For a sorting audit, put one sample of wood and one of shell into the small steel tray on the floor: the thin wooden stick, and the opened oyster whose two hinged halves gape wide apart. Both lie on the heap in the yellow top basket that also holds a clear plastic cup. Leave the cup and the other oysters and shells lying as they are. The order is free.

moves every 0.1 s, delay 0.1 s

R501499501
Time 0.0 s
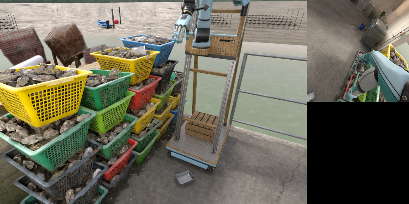C528 R543547535500600500449500414096t515488623i521606624m504606625r487607622l472604602e595455637

Rm500498500
Ri498500500m500481499r500489501l500498501
Ri496500500m500456485r500458494l502476507
Ri495500500m502444462r502436467l506446496
Rm502457456r503447447l507438468
Ri498500500m502480467r502475452l504460454
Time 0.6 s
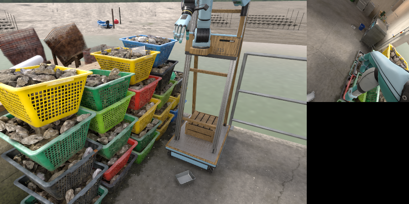C528 R543547535500600500449500414077t515488623i517605624m505554601r488552605l476565606e595455637

Rm501495486
Rm500498493l501500485
Ri499500500m500500495r500500498l501500494
R494500507501501500500t500503501i499496501l501500496
R485502516502504500500t500507501i500493501
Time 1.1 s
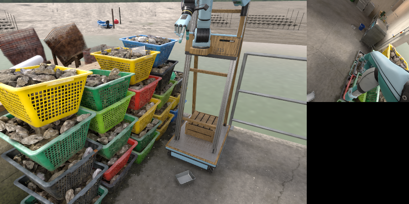C528 R543547535500600500449500414071t515488623i515605624m506543575r490540567l479539562e595455637

R472503530504507499500t500510501i500490501
R461505541505510499500t500511500i500490500
R454506549506512498500t500510500i500490500
R451507553506513498500t500511500i500490500
R451507553506513498500t500511500i500489500
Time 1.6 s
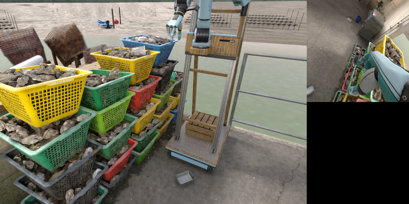C528 R530549549502600506440506420050t515502624i515590625m506543574r490540567l479539560e593455640

R451506554507513499500t500512500i500489500
R452506554507513500500t500512500i500489500
R452507555507514500500t500511500i500489500
R452507555506514500500t500509500i500488500
R452507555506514500500t500508500i500489500
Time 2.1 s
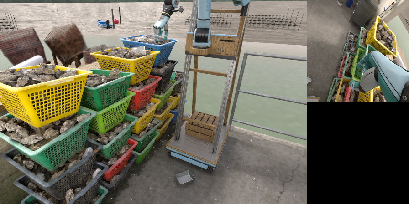C528 R510552571506599514426513434024t515519624i515573625m506543574r490540567l479539560e590455642

R452506556506514500500t500509500i500496500
R453506556506514500500t500503500i500496500
R453506556506514501500t500503500
R454507556506514501500i500498500r500500499
R454507557507514502500t500511497i501489497m500500499r500501498l500500499
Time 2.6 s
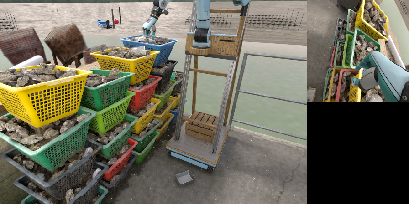C528 R491555594509598520415518451012t515527624i515565625m506543574r490540567l479539560e584456640

R454507558507514502500t500501500i500499500m500500501r500501500l501500500
R455507557507514502500t500504499i500496499m500500501
R456508557506514502500t501510497i501491497m500500498r500500498l500500498
R456509557506514503500t500499500i499500500m500501500r500499500l499500500
R456510558506514503500t499496501i499506501l500500501
